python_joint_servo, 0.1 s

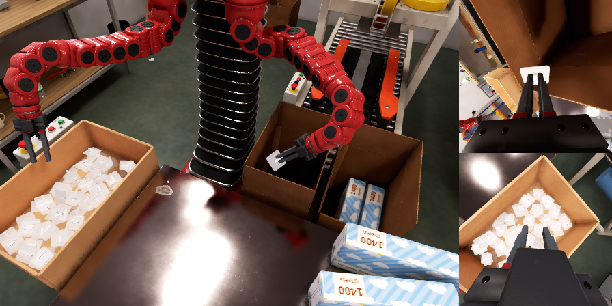R joints 2 32 6 4 16 -30 -53, 824 -216 1027, 40 21 -89, 64 -76 11, 30. L joints 108 33 -31 -2 42 -37 -56, 410 458 931, 6 -66 -75, 28 74 -62, 7. Torso joints 649. Camera 1112 584 1731, -60 -28 -75, -43 90 0
right.servo_j([0.035, 0.564, 0.106, 0.067, 0.284, -0.530, -0.924])
right.gripper.move(0.030)
left.servo_j([1.885, 0.584, -0.550, -0.042, 0.728, -0.647, -0.978])
left.gripper.move(0.007)
torso.move(0.649)

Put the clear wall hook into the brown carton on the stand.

right.servo_j([0.035, 0.563, 0.106, 0.068, 0.284, -0.531, -0.924])
left.servo_j([1.848, 0.592, -0.559, -0.086, 0.640, -0.594, -1.003])
left.gripper.move(0.006)
